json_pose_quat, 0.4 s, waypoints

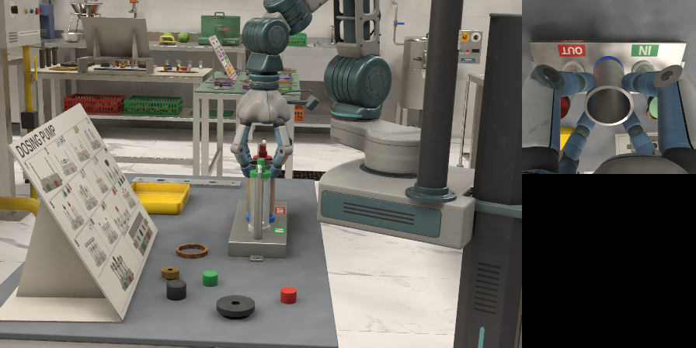R 292 159 142, 0 1 -100, 28 96 1, 50, tips 0 -34 157, 34 0 157, 0 34 157, -35 0 157. Base. Camera -407 1343 463, 49 -84 -24, -86 -51 3
{"arm": {"position": [0.292, 0.159, 0.142], "rotation": [0.001, -0.141, -0.990, -0.003], "gripper": 0.050, "thumb": [0.000, -0.034, 0.157], "index": [0.034, 0.000, 0.157], "middle": [0.000, 0.034, 0.157], "ring": [-0.035, 0.000, 0.157]}, "base": [0.000, 0.000, 0.000]}

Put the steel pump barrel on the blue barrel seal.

{"arm": {"position": [0.292, 0.159, 0.134], "rotation": [-0.001, -0.144, -0.990, -0.001], "gripper": 0.035, "thumb": [0.000, -0.014, 0.149], "index": [0.005, 0.000, 0.143], "middle": [-0.002, 0.004, 0.143], "ring": [-0.005, 0.000, 0.143]}}
